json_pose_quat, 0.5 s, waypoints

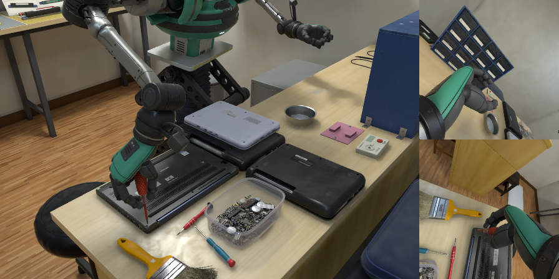R 321 -670 94, 3 23 -97, -53 -82 -21, 10, tips 16 33 124, 24 59 125, 6 57 125, -10 44 56, -22 42 50. L 363 211 207, 37 -93 -2, -93 -36 -3, 42, tips 15 -18 124, 23 -75 126, 6 -75 125, -10 -40 66, -21 -39 60. Base. Camera 765 -1092 584, -47 72 -51, 84 54 -2
{"right": {"position": [0.321, -0.670, 0.094], "rotation": [0.114, -0.954, 0.278, 0.018], "gripper": 0.010, "thumb": [0.016, 0.033, 0.124], "index": [0.024, 0.059, 0.125], "middle": [0.006, 0.057, 0.125], "ring": [-0.010, 0.044, 0.056], "little": [-0.022, 0.042, 0.050]}, "left": {"position": [0.363, 0.211, 0.207], "rotation": [0.385, 0.584, -0.412, 0.584], "gripper": 0.042, "thumb": [0.015, -0.018, 0.124], "index": [0.023, -0.075, 0.126], "middle": [0.006, -0.075, 0.125], "ring": [-0.010, -0.040, 0.066], "little": [-0.021, -0.039, 0.060]}, "base": [0.000, 0.000, 0.000]}

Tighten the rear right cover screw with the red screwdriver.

{"right": {"position": [0.320, -0.674, 0.094], "rotation": [0.094, -0.967, -0.228, 0.068], "gripper": 0.001, "thumb": [0.016, 0.050, 0.118], "index": [0.023, 0.052, 0.123], "middle": [0.006, 0.051, 0.122], "little": [-0.021, 0.042, 0.050]}, "left": {"thumb": [0.015, -0.018, 0.125], "ring": [-0.010, -0.041, 0.066]}}
